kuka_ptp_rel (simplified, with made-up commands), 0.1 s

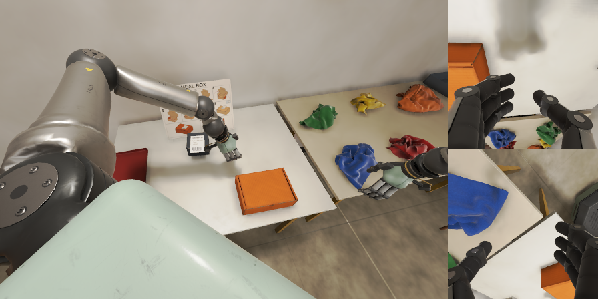R joints 92 35 -119 61 -52 20 -60, 684 -297 170, 13 20 -97, -99 -5 -14, 90, tips 0 -55 145, 23 53 147, 0 53 147, -23 52 147. L joints 93 57 -122 112 -39 -17 -2, 539 246 153, 35 -20 -92, 73 67 14, 26, tips 0 23 145, 23 -21 146, 0 -21 147, -23 -21 147. Torso joints 847. Base. Head 32 53. Camera 121 40 785, 51 32 -80, 52 -85 0

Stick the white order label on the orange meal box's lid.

R: PTP_REL {A1 0.05, A2 0.08, A3 0.03, A4 0.17, A5 -0.01, A6 -0.10, A7 0.05}
R: GRIP(90.1)
L: PTP_REL {A1 0.02, A2 0.07, A3 -0.01, A4 0.08, A5 0.01, A6 -0.04, A7 -0.02}
L: GRIP(25.9)
SET_base({forward -4.9, left -7.3, turn_left 1.73})
